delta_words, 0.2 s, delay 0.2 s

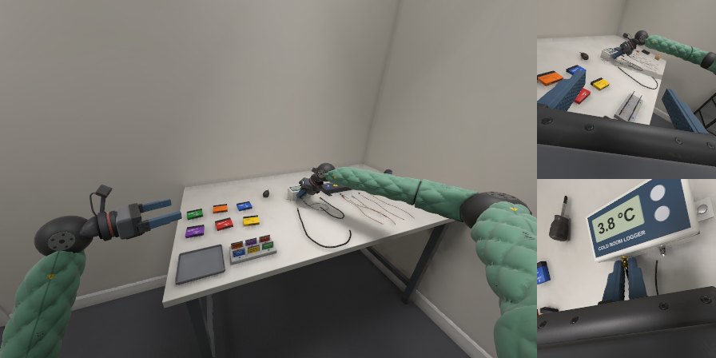R 169 483 854, -46 80 38, 88 38 28, 7. L -281 295 442, 77 8 63, 64 -14 -76, 110. Camera 522, 0 41 91, 100 0 0

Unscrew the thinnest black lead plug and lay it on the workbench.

R left 3 down 1 tipaway 9 ccw 1 tipright 29 close 7 L right 0
